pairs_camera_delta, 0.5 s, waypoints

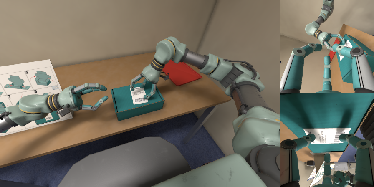R 1 -17 592, -46 67 58, -23 54 -81, 66, tips 0 -42 147, 35 21 146, -35 21 146. L -146 -6 448, 96 -23 18, 24 97 -3, 32, tips 0 24 147, 20 -12 146, -21 -12 147. Base. Head -17 47. Camera 1338, 0 -67 -74

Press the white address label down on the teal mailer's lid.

R: position x=+34 y=-32 z=-26 thumb thumb_x=+0 thumb_y=+1 thumb_z=+0 index index_x=+0 index_y=+0 index_z=+0 middle middle_x=+0 middle_y=+0 middle_z=+0 | L: position x=+0 y=+0 z=+0 grip=-1 thumb thumb_x=+0 thumb_y=+0 thumb_z=+0 index index_x=+1 index_y=+0 index_z=+0 middle middle_x=+0 middle_y=+1 middle_z=-1 | base forward=+0 left=+0 turn_left=+0.0
